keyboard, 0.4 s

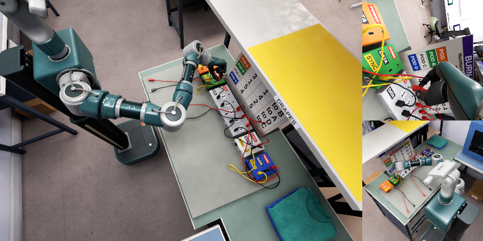R 159 748 546, 29 85 -44, 82 2 58, 1, tips 16 36 125, 16 58 126, 7 45 63, -10 43 56, -22 41 51. Base. Camera 1723, -5 92 38, 100 5 0

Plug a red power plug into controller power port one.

> d51 f31 s20 k9 e11 l7 x1 index 0 -1 -1
